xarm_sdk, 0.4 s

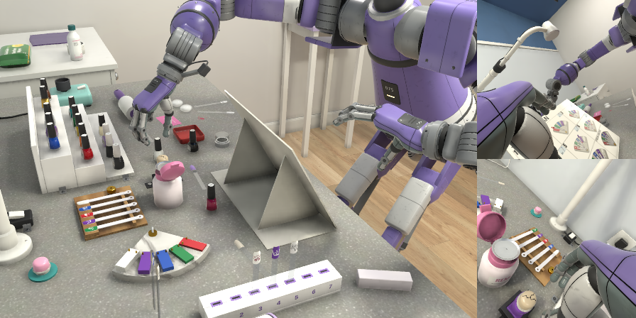R 620 -231 122, 0 0 -100, 100 6 0, 41, tips 15 19 124, 24 75 126, 6 74 125, -10 40 66. L 384 192 209, 5 -68 -73, -22 70 -68, 96, tips 15 12 123, 21 -106 124, 4 -106 125, -13 -107 122. Base. Camera 1064 688 613, -53 -70 -48, -80 60 1
right.set_servo_cartesian([620.1, -230.8, 122.4, 179.9, 0.1, 93.6])
right.set_gripper_position(361)
right.move_thumb(15.1, 18.9, 124.1)
right.move_index(23.7, 75.0, 125.7)
right.move_middle(6.0, 74.4, 125.2)
right.move_ring(-10.3, 40.2, 66.3)
left.set_servo_cartesian([384.5, 191.6, 209.3, -137.1, -6.4, -168.7])
left.set_gripper_position(850)
left.move_thumb(15.1, 12.0, 123.1)
left.move_index(21.1, -105.7, 124.2)
left.move_middle(4.0, -106.2, 125.3)
left.move_ring(-12.5, -106.9, 121.6)
base.move(0.0, 0.0, 0.0)

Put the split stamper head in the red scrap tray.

right.set_servo_cartesian([619.6, -225.9, 113.6, 179.9, 0.1, 93.5])
right.move_thumb(15.3, 18.8, 124.1)
right.move_index(23.7, 75.3, 125.3)
right.move_middle(6.0, 74.6, 125.2)
right.move_ring(-10.3, 40.2, 66.4)
left.set_servo_cartesian([384.6, 191.7, 209.1, -137.0, -6.5, -168.7])
base.move(0.0, 0.2, 0.0)
